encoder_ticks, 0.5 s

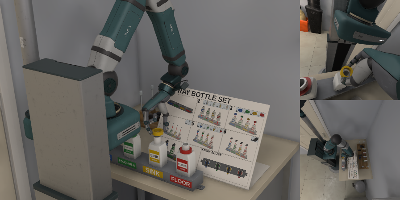R joints 15 26 135 60 -149, 241 -81 180, -22 -27 -94, -77 64 0, 25, tips 14 16 124, 15 68 126, 7 44 67. Torso joints 743. Base. Camera -943 -948 889, 74 56 -38, 59 -81 -4
2222,2348,3582,2731,357,25,14,16,124,15,68,126,7,44,67,743,0,0,2048

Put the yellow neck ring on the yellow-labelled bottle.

2221,2384,3581,2695,363,11,15,21,124,16,62,124,7,44,68,743,0,0,2048
